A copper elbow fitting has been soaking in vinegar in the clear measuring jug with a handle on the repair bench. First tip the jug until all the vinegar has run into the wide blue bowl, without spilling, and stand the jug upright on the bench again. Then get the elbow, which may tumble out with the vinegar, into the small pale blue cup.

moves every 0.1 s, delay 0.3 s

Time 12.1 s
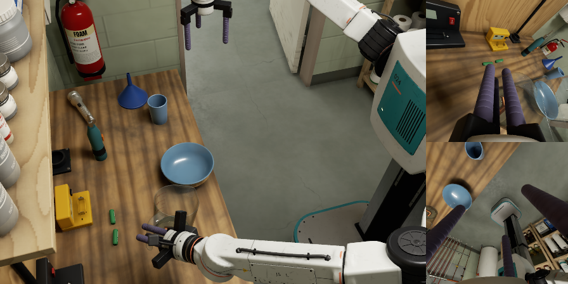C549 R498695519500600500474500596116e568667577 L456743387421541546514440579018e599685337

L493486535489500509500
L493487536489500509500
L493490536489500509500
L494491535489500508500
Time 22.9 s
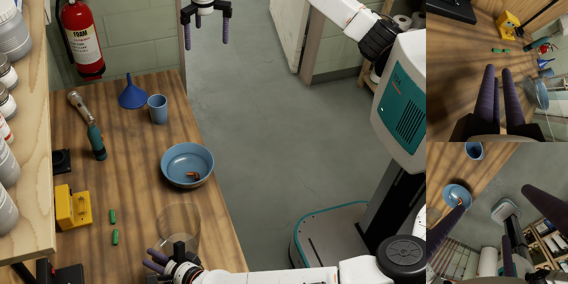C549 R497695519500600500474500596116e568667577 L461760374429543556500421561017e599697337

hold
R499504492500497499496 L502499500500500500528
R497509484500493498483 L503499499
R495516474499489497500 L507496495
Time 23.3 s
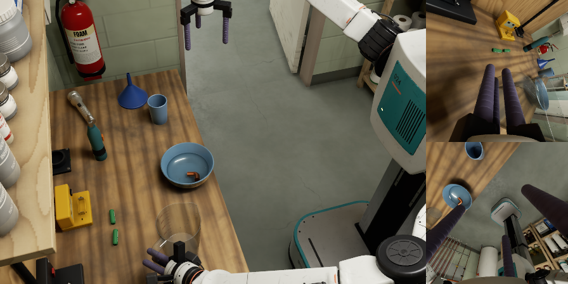C549 R497695519500600500474500596116e568667577 L461760374429543556500421561017e599697337

R492521467499486497471 L512492491
R492525463498484496500 L519487485
R492526462498484496487 L526483481
R492527462498484497500 L530477478
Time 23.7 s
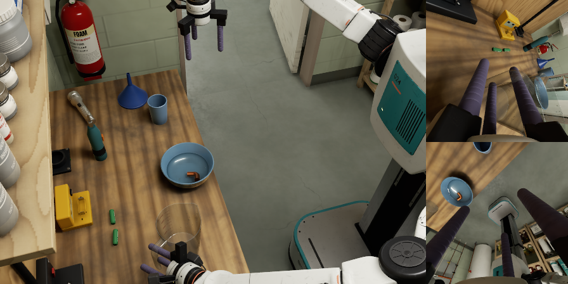C549 R494702508505600499459503591087e562668570 L463758373429543556500421561046e601695334

R493527462497483497488 L531472478
R493528463496483496500 L529466479
R492529464496483496487 L525463482
R493530465496484497500 L518467487
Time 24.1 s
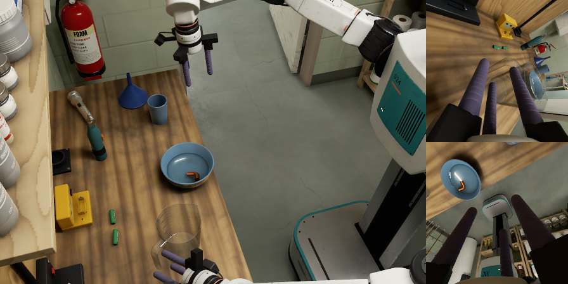C549 R490714492512599498438509578062e554672559 L475749363429543556500421561046e613688325

R494531466496484497488 L512475492
R494533467496484497500 L506486497
R495534467495484497497
R497535469495483497500
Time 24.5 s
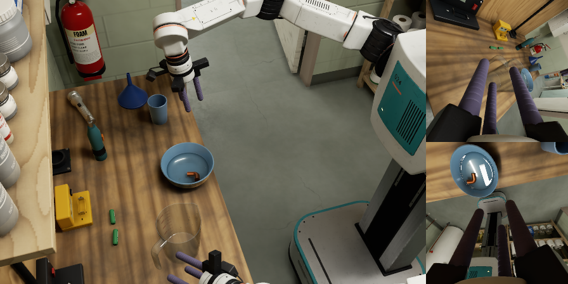C549 R487727476519598497421517559037e547677545 L483736357429543556500421561046e623679320

R499536471495484497500
R501537474494485497500
R503537478494486497500 L502498501
R504536484496489498500
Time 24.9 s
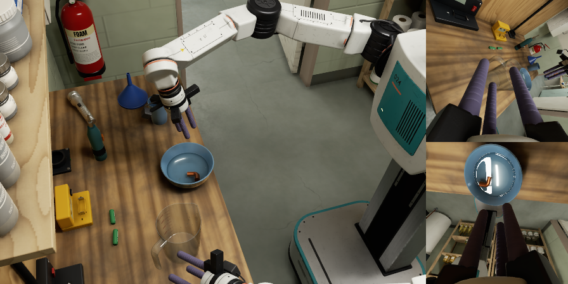C549 R485743461526597496410525536034e542685530 L483735357429543556500421561046e623679320

R506532489497493500500
R506523494
R504514498
R503506500500500500500
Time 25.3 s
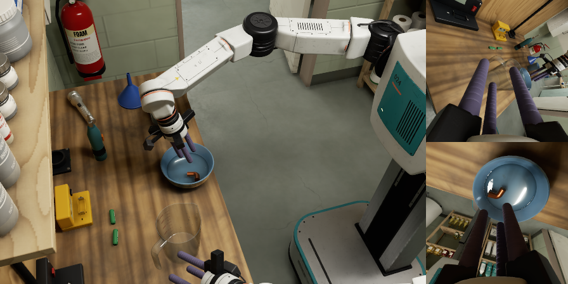C549 R486759453530595495407531518034e541693523 L483735357429543556500421561046e623679320

R502502501
hold
hold
hold
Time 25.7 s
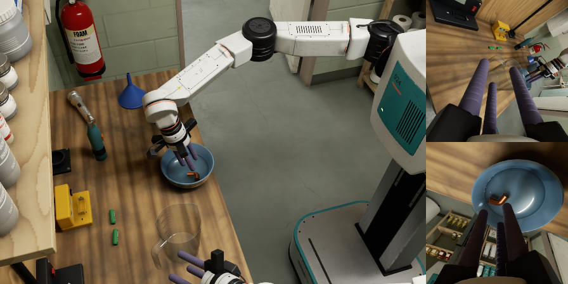C549 R487763452530595494406531518034e541696523 L483735357429543556500421561046e623679320

hold
R502498502
L501498503
R502498502
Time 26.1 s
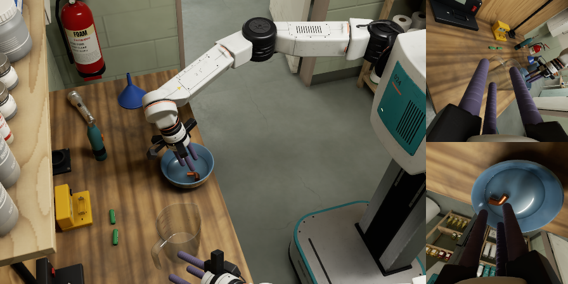C549 R487763452530595494406530518034e541696523 L483735357429543556500421561046e623679320

hold
R501499502
hold
hold
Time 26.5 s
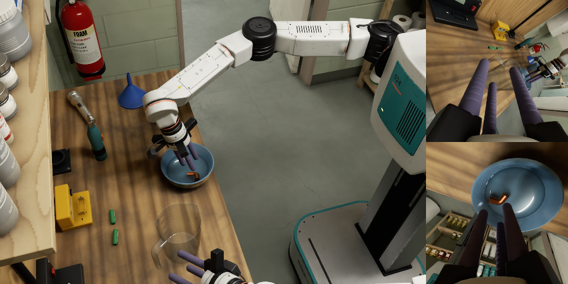C549 R487763453530595494406530518034e541696523 L483735357429543556500421561046e623678320

hold
hold
R503506502
R505513502500500501500
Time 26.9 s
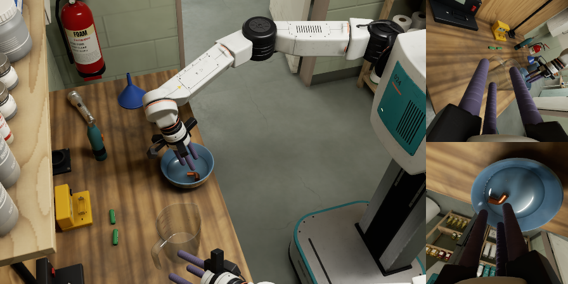C549 R487763453530595494406530518034e541696523 L483735357429543556500421561046e623678320

R506521502500500502500
R508525502
R508524502500500501500
R507519501
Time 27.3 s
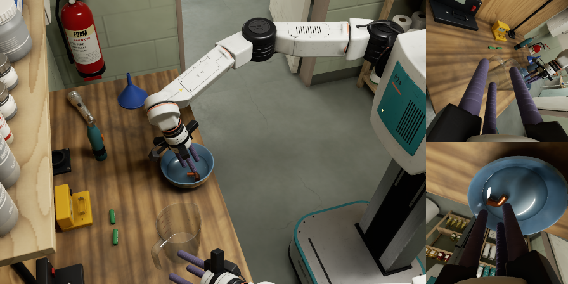C549 R488769453528596495406529518034e541699525 L483735357429543556500421561046e623678320

R505512500
R503507500 L501499501
R502503501
hold
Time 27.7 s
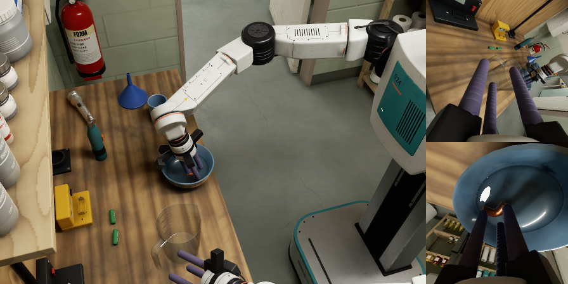C549 R491778453528596495406528518034e542703527 L483735357429543556500421561046e623678320

hold
R501499501500500500466
hold
hold
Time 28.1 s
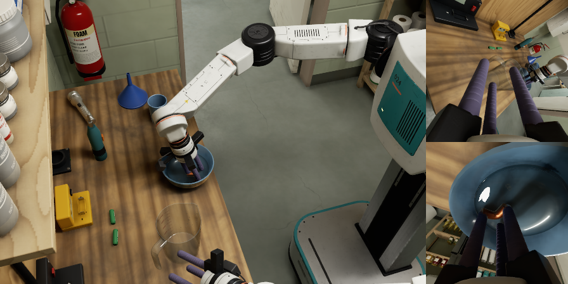C549 R491778453528596495406528518034e542704527 L483735357429543556500421561046e623679320

hold
hold
hold
R500493501
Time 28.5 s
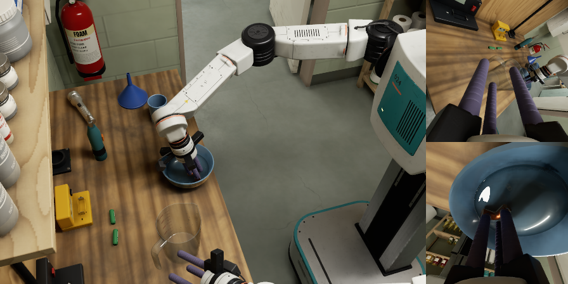C549 R491778453528596495406528518022e542704527 L483735357429543556500421561046e623679320

R499485502
R497472505500499501500
R496462508502498502500
R492455515504497505500
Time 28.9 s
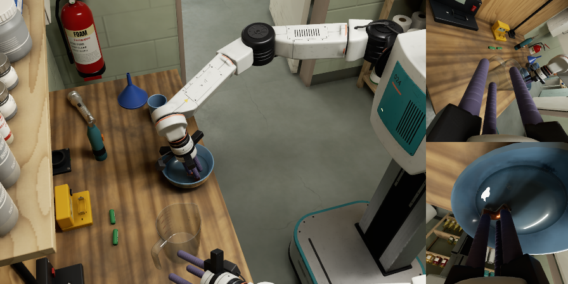C549 R490776453528596495406528518022e542702527 L483735357429543556500421561046e623679320

R489455522506495507500
R485461532507494507500
R482467539509493508500
R479475545509493509500e503481510
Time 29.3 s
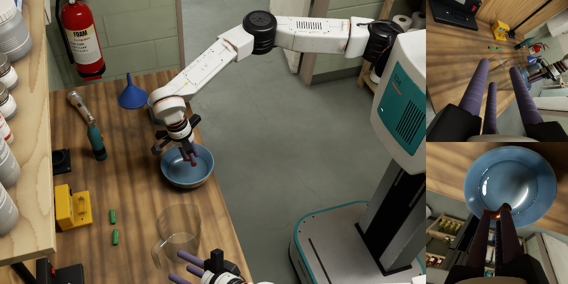C549 R487758459521598501403520515022e542691530 L483735357429543556500421561046e623679320

R478481548509493509500
R478487550509493508500
R477490551510492508500
R477493552510492508500
